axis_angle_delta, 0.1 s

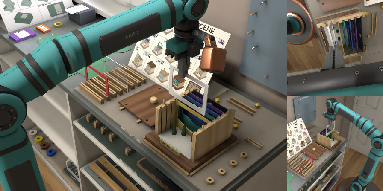R 549 66 279, 0 1 -100, 96 29 0, 2. Base. Camera 61 -754 875, 33 74 -58, 91 -40 -1

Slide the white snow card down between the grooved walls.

position: 0.2 -1.3 -0.4; rotation: -0.99 -0.14 -0.02 0.5; gripper: 0.0
base: 0.0 0.0 0.0
